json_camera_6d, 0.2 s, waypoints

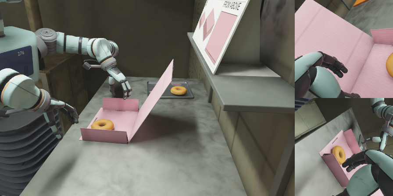R -240 90 643, 33 87 37, 19 -45 87, 68, tips 12 -1 104, 18 80 105, 3 79 105. L -113 -12 870, 0 90 43, -87 -21 45, 45, tips 13 -11 104, 18 -68 105, 4 -68 105. Base. Camera 1327, 0 -90 -43
{"right": {"position": [-0.240, 0.090, 0.643], "rotation": [-0.923, 0.222, 0.315, 0.190, -0.448, 0.874], "gripper": 0.068, "thumb": [0.012, -0.001, 0.104], "index": [0.018, 0.080, 0.105], "middle": [0.003, 0.079, 0.105]}, "left": {"position": [-0.113, -0.012, 0.870], "rotation": [-0.501, 0.372, -0.781, -0.865, -0.214, 0.453], "gripper": 0.045, "thumb": [0.013, -0.011, 0.104], "index": [0.018, -0.068, 0.105], "middle": [0.004, -0.068, 0.105]}, "base": [0.000, 0.000, 0.000]}

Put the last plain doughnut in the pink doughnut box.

{"right": {"position": [-0.240, 0.090, 0.643], "rotation": [-0.923, 0.221, 0.315, 0.191, -0.448, 0.874], "gripper": 0.067, "thumb": [0.013, -0.001, 0.105], "index": [0.018, 0.080, 0.105], "middle": [0.003, 0.079, 0.105]}, "left": {"position": [-0.091, -0.038, 0.927], "rotation": [-0.553, 0.358, -0.752, -0.833, -0.237, 0.500], "gripper": 0.045, "thumb": [0.013, -0.011, 0.104], "index": [0.018, -0.068, 0.105], "middle": [0.004, -0.068, 0.105]}, "base": [0.000, 0.000, 0.000]}
